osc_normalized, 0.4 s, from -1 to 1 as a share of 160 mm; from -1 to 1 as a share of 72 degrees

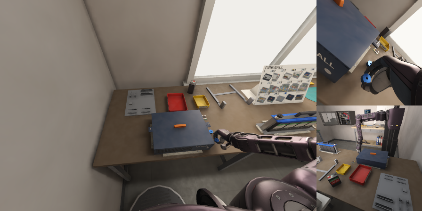R 336 -427 31, 0 0 -100, 99 -12 0, 17, tips 12 22 104, 20 52 105, 5 51 105, -8 35 47, -19 35 43. Base. Head -12 48. Camera 127 -20 661, 66 -14 -74, -21 -98 0

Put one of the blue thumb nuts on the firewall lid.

[0.005, 0.000, 0.286, 0.000, 0.000, 0.000, 0.93, 0.000, 0.000, 0.000, 0.000, 0.000, 0.000, 0.000, 0.000, 0.000, 0.000, 0.000, 0.000, 0.000, 0.000, 0.000, 0.000, 0.000, 0.000, 0.000, 0.000]
